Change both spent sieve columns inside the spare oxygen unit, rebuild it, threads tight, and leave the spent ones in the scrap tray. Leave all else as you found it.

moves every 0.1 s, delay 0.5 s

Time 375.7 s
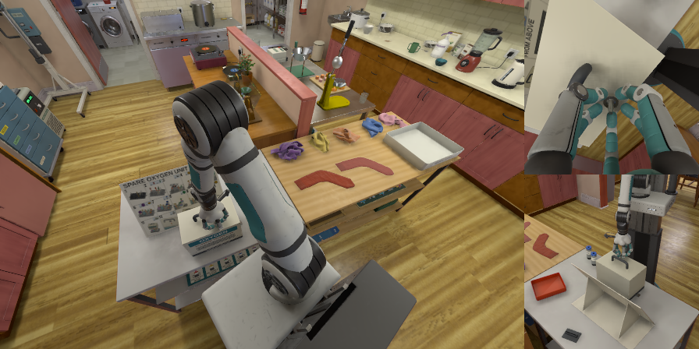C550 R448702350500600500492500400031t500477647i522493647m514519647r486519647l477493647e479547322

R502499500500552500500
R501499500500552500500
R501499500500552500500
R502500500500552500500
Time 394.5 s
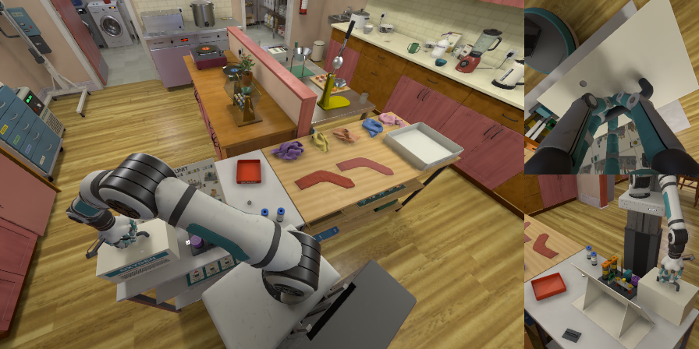C550 R365696327501600500461500592024t500494644i512498647m515522647r486523646l490499651e445573305

Rl505505497
hold
hold
hold
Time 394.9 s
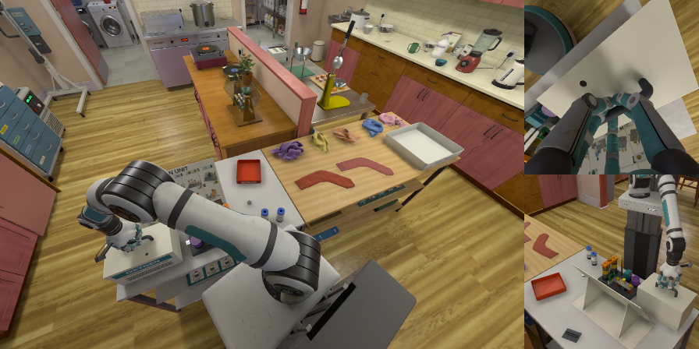C550 R365705327500600500461500592024t500494644i512498647m515522647r486523646l490499651e442578306

Rt500502498
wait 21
Rt500502498
hold
hold
Rt500502499
hold
hold
R501499500
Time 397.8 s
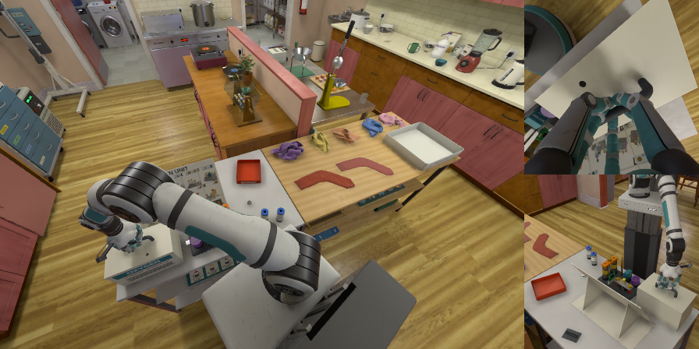C550 R365706327500600500461500592024t500493643i512498647m515522647r486523646l490499651e442578306

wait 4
Rt500498500i501502499m499496498r500496499l501504499
R502498501500499500500t500485502i512498501m502501499r497500500l487500501
Rt500472501i523494501m505505500r494504500l473495500
Rt500473500i524494500m505506500r494505500l473494498
Rt500484499i516494499m505505500r495505500l477492495
Rt500494500i507497499m502503500l491495497
R501499499t500499501i501498500m501501500l498497499
Rt500501501l502499500
